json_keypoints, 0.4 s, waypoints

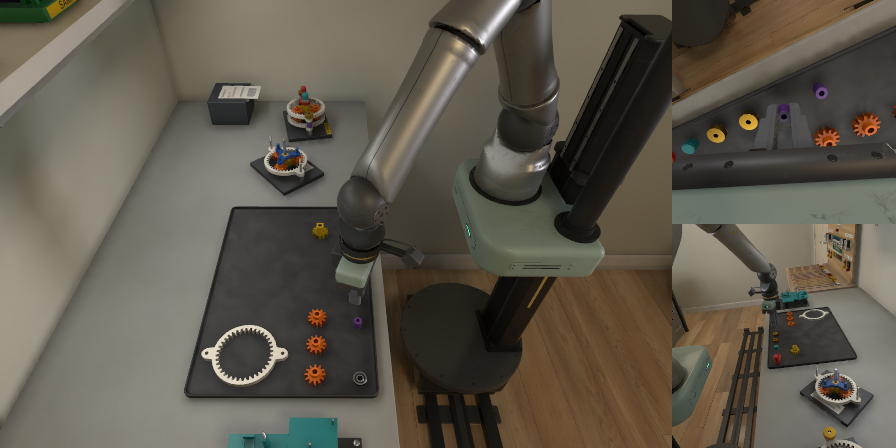R 400 317 39, 0 0 -100, 34 94 0, 12. Base. Camera 441 762 662, 0 -71 -71, -100 0 1
{"arm": {"points": [399.7, 316.7, 158.5, 394.3, 301.9, 38.5, 405.2, 332.4, 38.6]}, "base": [0.0, 0.0, 0.000]}

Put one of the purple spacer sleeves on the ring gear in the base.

{"arm": {"points": [426.7, 256.5, 197.0, 423.3, 247.5, 77.0, 430.0, 266.4, 77.0]}, "base": [0.0, -0.1, 0.000]}
